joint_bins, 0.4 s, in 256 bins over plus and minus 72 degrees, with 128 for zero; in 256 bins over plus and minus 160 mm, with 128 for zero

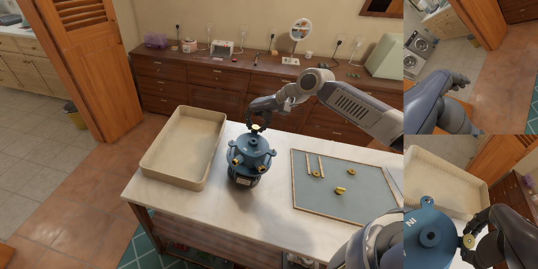R joints 66 88 -87 82 103 -60 -26, 533 -290 205, -1 -1 -100, 78 63 -1, 20, tips 14 27 124, 24 62 126, 7 63 125, -10 41 57, -22 40 52. L joints 95 86 -59 113 76 -90 33, 378 442 308, 0 0 -100, -94 -35 -1, 96, tips 15 12 123, 21 -106 124, 4 -106 125, -13 -107 122, -28 -104 102. Torso joints 635. Base. Head -12 45. Camera 96 0 644, 70 -15 -70, -21 -98 1

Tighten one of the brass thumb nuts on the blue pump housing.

127 142 116 150 83 135 228 14 129 128 129 128 128 128 128 128 128 128 128 128 128 128 128 128 129 129 128 129 127 128 255 128 128 128 128 128 128 128 128 128 128 128 128 128 128 128 125 128 128 128 128 128
